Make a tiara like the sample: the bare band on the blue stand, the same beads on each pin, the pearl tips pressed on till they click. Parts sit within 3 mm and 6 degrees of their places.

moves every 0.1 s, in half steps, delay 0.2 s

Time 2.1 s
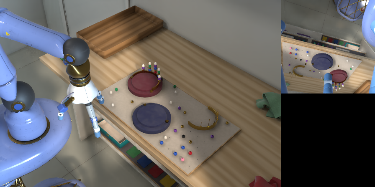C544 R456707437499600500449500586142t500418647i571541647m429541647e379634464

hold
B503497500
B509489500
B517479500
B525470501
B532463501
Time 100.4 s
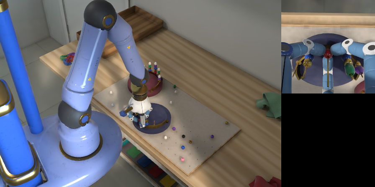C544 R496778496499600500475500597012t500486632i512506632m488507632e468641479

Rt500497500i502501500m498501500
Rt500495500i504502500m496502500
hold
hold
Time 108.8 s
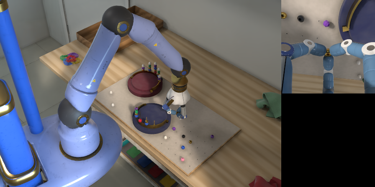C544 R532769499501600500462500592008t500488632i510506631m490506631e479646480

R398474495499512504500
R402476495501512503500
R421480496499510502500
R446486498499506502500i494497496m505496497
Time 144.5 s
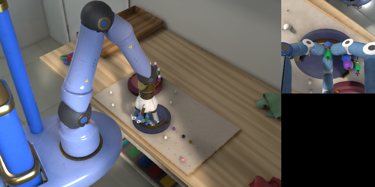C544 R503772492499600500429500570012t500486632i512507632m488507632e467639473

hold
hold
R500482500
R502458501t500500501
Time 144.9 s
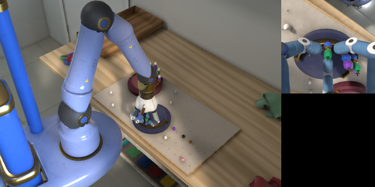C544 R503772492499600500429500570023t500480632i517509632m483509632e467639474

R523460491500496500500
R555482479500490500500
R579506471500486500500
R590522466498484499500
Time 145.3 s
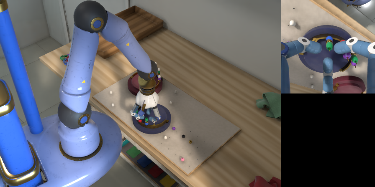C544 R504767492500600500429500570024t500480632i517510632m483510632e463637470

R593530465498482499500
R595532465501482498500
R594530464501484498500
R591528464499484497500
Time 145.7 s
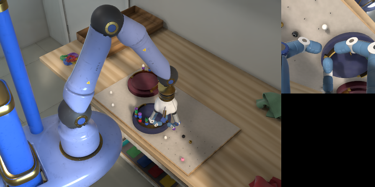C544 R524770485499600500420499560024t500480633i517510632m483510632e477642472

R578526470499486497500
R558520478499490497500
R532510488499494497500
hold
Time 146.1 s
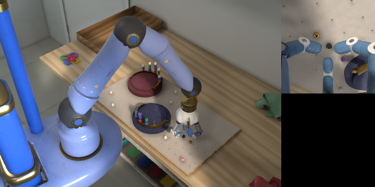C544 R543776477499600500414499550024t500480633i517510632m483510632e492651470

hold
R500500500
hold
R500504500
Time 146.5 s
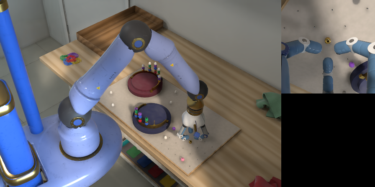C544 R547778476499600500412500548024t500480633i517510632m483510632e495653469

R499518502
R501532503
R502534501
R500532500
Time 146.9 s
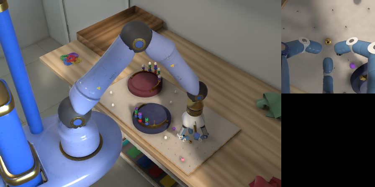C544 R547779476500600500412500548024t500480633i517510632m483510632e496654470

R497530501e515516510
R500524500
R500512500
Rm500501501
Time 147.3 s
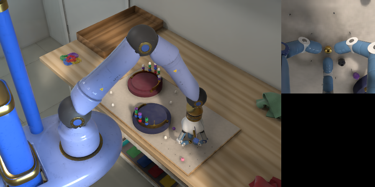C544 R547787476500600500412500548024t500480633i517510632m483510632e500658471

Rt500499501i501500501
hold
Rt500498501m499501501
Ri501501501
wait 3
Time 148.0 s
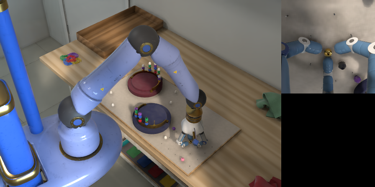C544 R547788476500600500412500548024t500480632i517510632m483510632e501658471

Rt500498501
hold
Ri502501502m499502502
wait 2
Rt500502501i498499501m502499501
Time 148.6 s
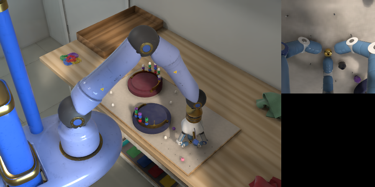C544 R547788476500600500412500548024t500480632i517510632m483510632e501658471

Rt500505500i496498500m504498500
hold
Rt500505500i495497500m505497500
Rt500504500i496498500m504498500
Rt500504500i496498500m504498500
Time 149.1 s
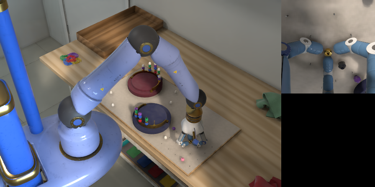C544 R547788476500600500412500548019t500483632i515509632m485509632e501658471

Rt500504500i496498500m504498500
Rt500504500i496498500m504498500
Rt500499500i500499500m501500500
Rt500501498i497498497m503498497
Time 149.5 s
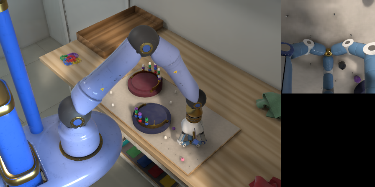C544 R547788476500600500412500548011t500487632i512507632m488507632e501658471

Rt500503497i494497495m506497495
Rt500504497i493496495m507496495
R500500500
R499490502i495497497
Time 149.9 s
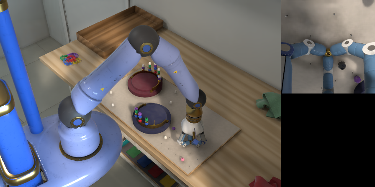C544 R547788476500600500412500548009t500487632i511506631m489506631e501658471

R493480503m505497497
R476466511500496500500
R455456518500492500500
R435456526500490500500
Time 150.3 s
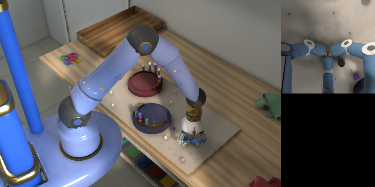C544 R547786476500600500412500548008t500488631i510506631m490506631e499657471

R423462533499488502500
R419466535499488502500
R418466537501488503500
R419466535501488503500
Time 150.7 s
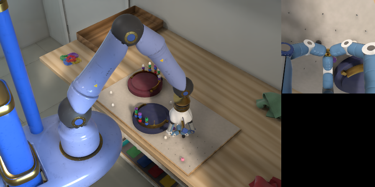C544 R534777482500600500409500541008t500488631i510506631m490505631e487648472

R426468532499488502500
R443476525499490502500
R463484516501494503500
R483492508
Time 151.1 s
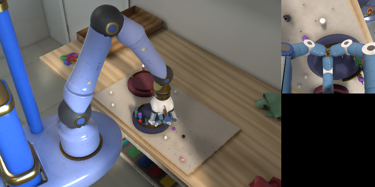C544 R516769489500600499406501533008t500488631i510506631m490505631e472640471

hold
hold
R500500500
hold
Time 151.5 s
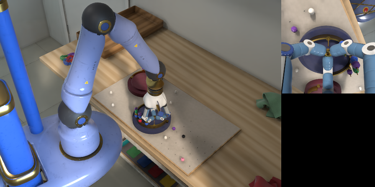C544 R511767491500600500405500530008t500488631i510506631m490505631e468638470

R498506499
R497518501
R499522502
R500520500
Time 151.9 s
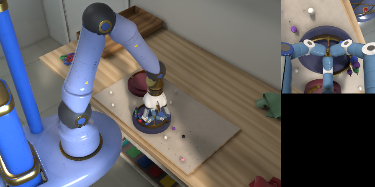C544 R511768491499600500405499530008t500488631i510506631m490505631e469639470

R500520500
R500524500
R500528500
R498528499
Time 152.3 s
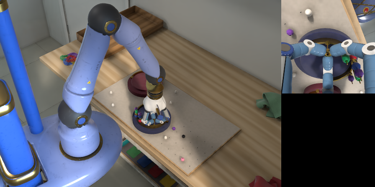C544 R511773491499600500405499530008t500488631i510506631m490505631e473641472

R498518499
R500506500
hold
R500500500
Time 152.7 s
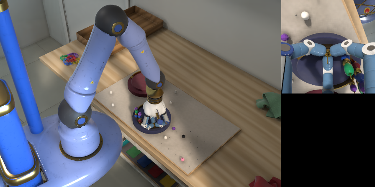C544 R510778491499600500405499530008t500488631i510506631m490505631e477643475

hold
hold
hold
hold
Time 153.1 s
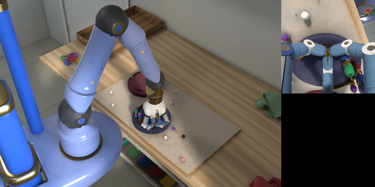C544 R510778491499600500405499530008t500488631i510506631m490505631e477643475

hold
hold
hold
hold
Rt500502499i498498499m503499499
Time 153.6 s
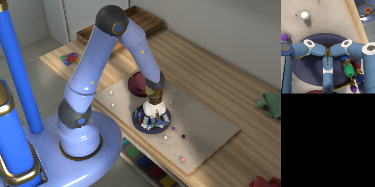C544 R510778491499600500405499530008t500488631i510506631m490505631e477643475

Rt500501500i499500500m501500500
Rt500499500i501500500m499500500
Rt500498500i501501500m499501500
Rt500497499i502501499m498501499
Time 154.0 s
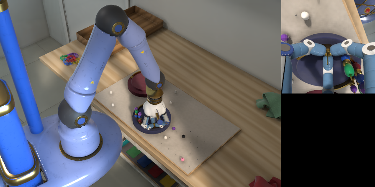C544 R510778491499600500405499530009t500487632i511506632m489506632e477643475

Rt500497499i502501499m498501499
Rt500497500i503502500m497501500
Rm497502501
R500494500t500498501i502501501
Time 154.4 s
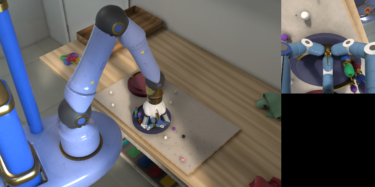C544 R510778491499600500405499530014t500484631i513507631m487507631e477643475

R500482500t500499501e479492498
R500466500t500499501i501501501e468484491
R500452500
R516460498
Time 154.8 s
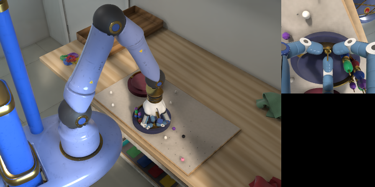C544 R510776491499600500405499530019t500482632i515509632m485508632e475642474

R545486497
R572512497500502500500
R584532496
R578538494
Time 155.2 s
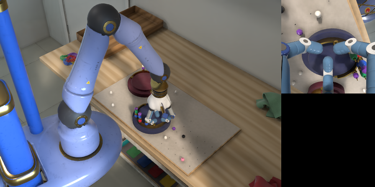C544 R517770491499600500405499530020t500482633i515509632m485509632e472640472

R558530495
R535518497499502497500
R516508498
hold
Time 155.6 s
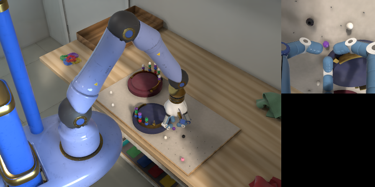C544 R532777490499600500405499531020t500482633i515509632m485509632e486648475

R500500500
hold
R497502501500506500500
R493506503500518500500
R491510503500528500500
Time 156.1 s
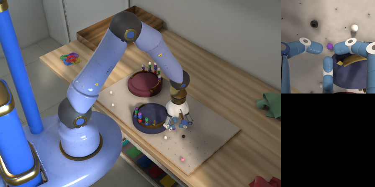C544 R533778490500600500405500532020t500482633i515509632m485509632e487649475

R488512504500532500500
R488512504500530500500
R491514503500526500500
R493516503500520500500
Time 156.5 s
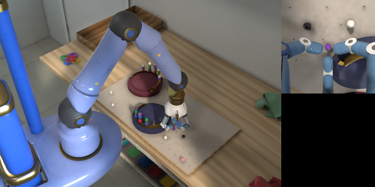C544 R531780491500600500413500549020t500482633i515509632m485509632e487649477

R497518501500510500500
R498514499
R500506500
hold
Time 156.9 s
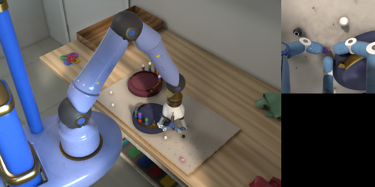C544 R530783491500600499421500561020t500482633i515509632m485509632e488651480

hold
hold
R500504500
R500506500
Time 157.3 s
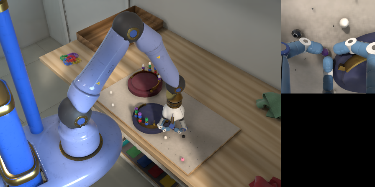C544 R530784491500600499421500561020t500482633i515509632m485509632e489652480

R499504497
R502500494
R503498492e499500502
R503498495
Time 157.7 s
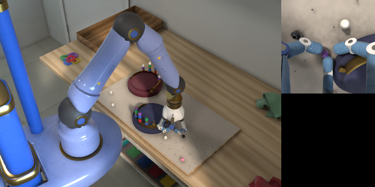C544 R530785491500600499421500561020t500482633i515509632m485509632e489652480

R503498495
R503498492
R503500492
R503500495m499501501
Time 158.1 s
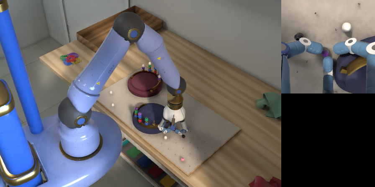C544 R530785490500600499421500561020t500482633i515509632m485509632e489652480

R501496498
R500492500
R501484503500498500500
R504476505500492500500
